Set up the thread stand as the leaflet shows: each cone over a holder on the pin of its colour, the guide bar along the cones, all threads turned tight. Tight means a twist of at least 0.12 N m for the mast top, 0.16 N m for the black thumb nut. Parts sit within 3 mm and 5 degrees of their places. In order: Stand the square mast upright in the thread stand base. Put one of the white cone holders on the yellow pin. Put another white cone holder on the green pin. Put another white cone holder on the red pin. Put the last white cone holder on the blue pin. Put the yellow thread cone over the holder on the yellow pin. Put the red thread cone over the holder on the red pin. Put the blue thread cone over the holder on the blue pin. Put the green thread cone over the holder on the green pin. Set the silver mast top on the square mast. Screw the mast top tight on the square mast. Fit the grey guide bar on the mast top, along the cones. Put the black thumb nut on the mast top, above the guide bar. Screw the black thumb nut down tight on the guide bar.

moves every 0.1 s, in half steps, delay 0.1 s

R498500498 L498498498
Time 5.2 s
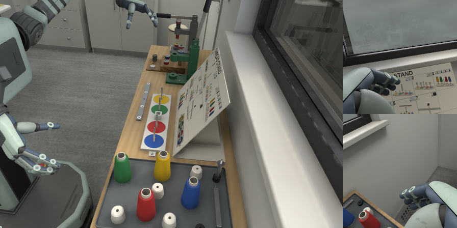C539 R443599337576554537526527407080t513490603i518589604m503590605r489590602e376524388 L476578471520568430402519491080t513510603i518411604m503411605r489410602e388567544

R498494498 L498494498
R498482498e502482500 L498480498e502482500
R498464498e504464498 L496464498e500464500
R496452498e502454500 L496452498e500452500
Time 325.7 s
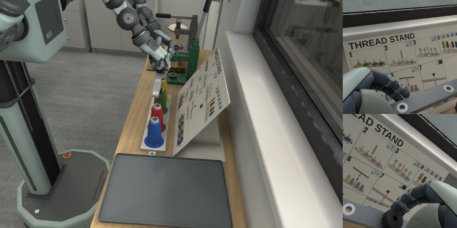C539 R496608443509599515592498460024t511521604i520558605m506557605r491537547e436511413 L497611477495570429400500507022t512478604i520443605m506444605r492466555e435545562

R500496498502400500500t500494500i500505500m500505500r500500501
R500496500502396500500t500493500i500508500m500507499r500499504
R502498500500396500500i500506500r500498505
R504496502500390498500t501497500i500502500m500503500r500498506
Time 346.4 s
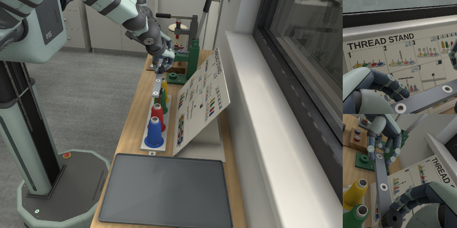C539 R496608443488598514578501563020t512523604i521556605m505556605r491534552e443518382 L497611477495571429400500507022t512478604i520443605m506444605r492466555e434545562

R494500500498608500500
R494500500498608500500r500501498
R494500500498602500500t503513496i498493498m500493498r500500499
R494500500500586500500t501504499i499498499m500498499r500500501
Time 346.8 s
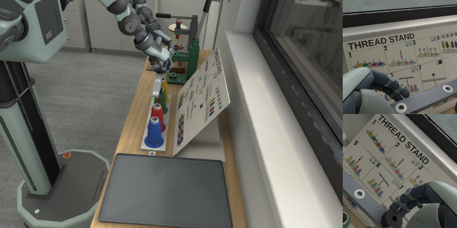C539 R496608443502598517599500489020t512523604i521556605m505556605r491535550e438511398 L497611477495571429400500507022t512478604i520443605m506444605r492466555e434545562

R496500500500558500500t500499500i500501500m500501500
R496500498500508500500
R498500496500460500500t500499500i500501500m500501500
R500500496500422500500i500501500m500501500
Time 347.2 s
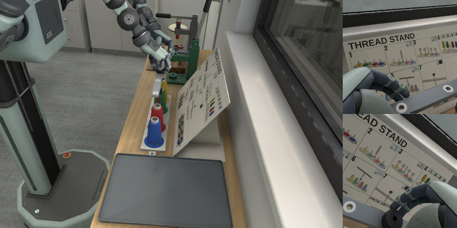C539 R496608443506598516593500464023t511522604i521558605m505558605r491534551e437511411 L497611477495570429400500507022t512478604i520443605m506444605r492466555e435545562

R500500498500402500500t500497500i500503500m500503500
R500498498500396500500t500493500i500507500m500507500r500500501
R502496500500394498500t501494500m500506500r500499503
R502496500502388498500i499504500m500503500r500499504
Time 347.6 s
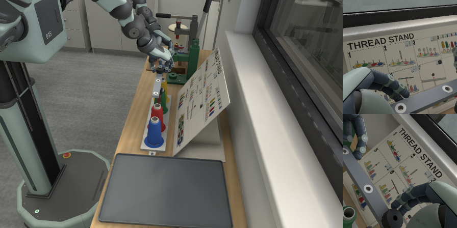C539 R496608443494599516594501533032t512517604i521562605m505563605r491534551e439512391 L497611477495571429400500507022t512478604i520443605m506444605r492466555e435545562

R502498500502384500500t501501500i499499500r500500504
R500498500500382500500t500506500i499495500m500495500
R500498502500382498500t500509500i500491500m500492500
R498500502502400498500t500510500i500490500m500489500
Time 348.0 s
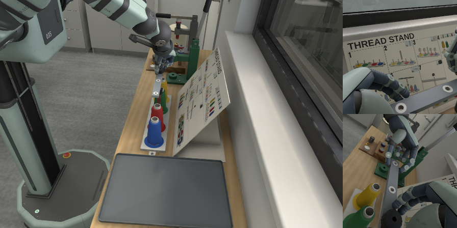C539 R496608443483598506536501593031t512518604i520562605m505562605r491534555e445521383 L497611477495571429400500507022t512478604i520443605m506444605r492466555e434545562

R496500500502424500500t500501500i500499500m499500500
R494498498500472500500t501506498i499499499m500500499r500500499
R494500498500524500500t501514496i499495498m500497498r500500497
R494498496500570500500t502519494i499492498m500493497e477468466
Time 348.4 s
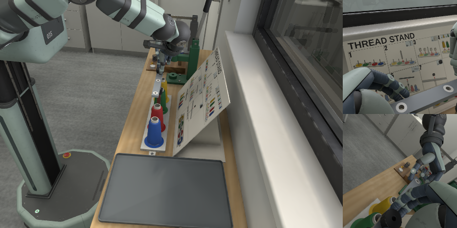C539 R496608443483598500498500600023t513522604i520558605m505558605r491534555e451529388 L497611477495571429400500507022t512478604i520443605m506444605r492466555e434545562

R494498496500600502500i499492498
R494498498500614502500t503519494i499490497m499491497r500500498
R494498498500618500500r500500498
R494498500498616500500r500500498
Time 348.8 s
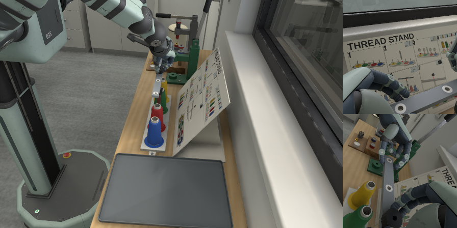C539 R496609443486598512565500576020t511524604i520557605m505557604r491534552e444520381 L497611477495571429400500507022t512478604i520443605m506444605r492466555e434545562

R494498500498610500500t504518494r500500498
R494500500500608500500
R494500500500608500500r500501498
R494500500500600500500t503511497i499494499m500495499r500500499
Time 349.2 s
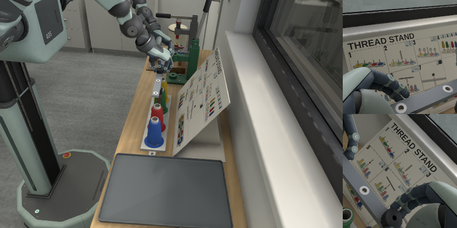C539 R496608443499598517600501505020t511524604i520557605m504556604r491534550e439511393 L497611477495571429400500507022t512478604i520443605m506444605r492466555e434545562

R496500500498584500500t500502500i500499500m500499500r500500501
R496500500498550500500t500499500i500501500m500501500
R498500498500498500500
R500500498502452500500t501499500i500501500m500501500
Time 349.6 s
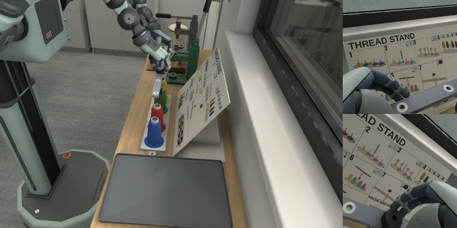C539 R495608444507599515591500458023t510522604i521558605m504558604r491534550e437511412 L497611478495570429400500507022t512478604i520443605m506444605r492466555e435545562

R500500496502418500500i500501500m500501500e514502402
R500498496500400498500t500496500i500504500m500504500
R500496498500394498500t500493500i500505500m500507500r500499502
R502496500500392498500t501494500m501505500r500499503
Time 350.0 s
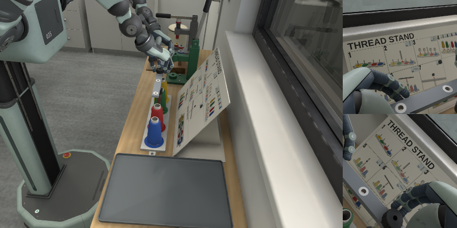C539 R496608443496599517598501518028t511520604i521561605m504560604r491534551e439511395 L497611477495571429400500507022t512478604i520443605m506444605r492466555e435545562

R502498500502388498500i499502500r500500504
R502498500502384498500t501502501i499499501m501499501r500500503
R500498500500380498500t501506501i499495501m500496501
R500498502500384498500t501510500i500492500m500492500
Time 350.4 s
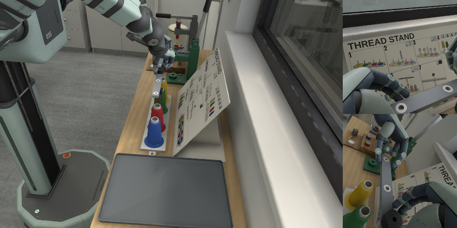C539 R496608443485598509552500585034t512516604i520563605m505564605r491534555e444520381 L497611477495571429400500507022t512478604i520443605m506444605r492466555e434545562

R498500502500404500500t500505500m500490500
R496500500500432500500t500505500i500493500m500495500
R494498498500482500500t500499500i500499500
R494500496500534500500t500508498i499496499m500499499
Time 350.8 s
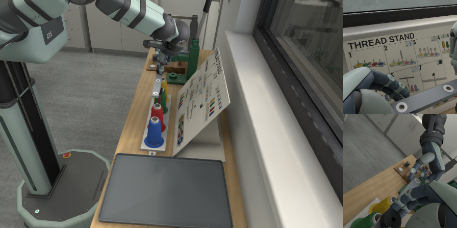C539 R496608444483599499493500600022t513521605i520557606m505556606r491534555e451530388 L497611477495571429400500507022t512478604i520443605m506444605r492466555e434545562

R494498496500578502500t501517495i499493498m500495498r500500498
R494498494500604502500t502523492i499490497m500491496
R496498496500614500500t503521493r500500497e462454473
R496498498500616500500t504521493i498488497m500489496
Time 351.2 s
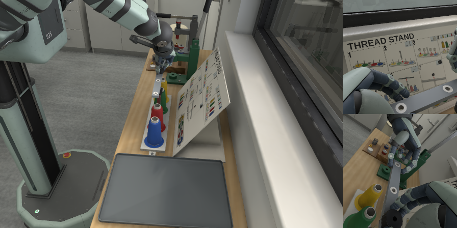C539 R496608443484598509552501586020t511524604i520556606m505557605r491534553e446522383 L497611477495571429400500507022t512478604i520443605m506444605r492466555e434545562

R494498498500614500500r500500498
R494500498498610500500r500500498
R494500500498606500500
R494502500498606500500t504521493i498488496r500500498
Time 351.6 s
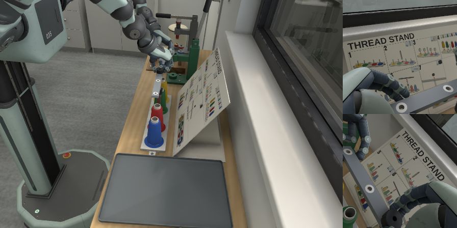C539 R496608443496598517598500520020t512524604i520556606m506557605r491534551e440513388 L497611477495571429400500507022t512478604i520443605m506444605r492466555e434545562

R496502500500598500500t502511497i499494498m499494498r500500499
R496500500500578500500t499500500i500500501m500500501r500500501
R496500498500552502500t500499500i500501500m500501500
R496502498500524502500i500501500
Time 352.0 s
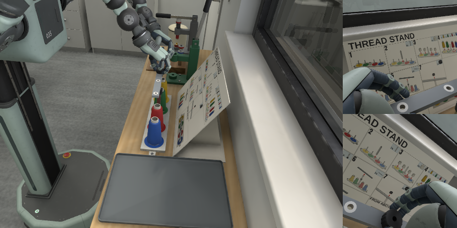C539 R496608443508598516590500457022t511522604i520557606m505557606r491534550e438511410 L497611477495570429400500507022t512478604i520443605m506444605r492466555e435545562

Rt501500499i500501499m500501499
Rt501499500i500501500m500501500
Rt501495500i499505500m500505500
Rt501492500i499508499m500509500r500500502
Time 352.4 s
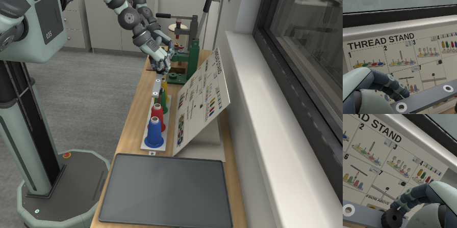C539 R495608443508598515587500451025t512521604i521559606m506559605r491534551e437512414 L497611477495571429400500507022t512478604i520443605m506444605r492466555e435545562

Rt501494500i499506499m500508500r500500503
Ri500502500m500503500r500500503
R500500498m500499500r500500502
Ri500499500r500500502
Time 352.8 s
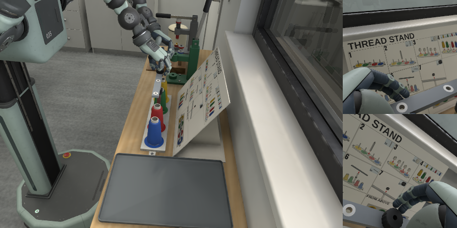C539 R495608443508599515588500452038t513515604i520565605m506566605r491534554e438512414 L497611477495571429400500507022t512478604i520443605m506444605r492466555e435545562

Rm500498500
hold
R496498498500496500500
R496496498502480498500
R498492498506458496500
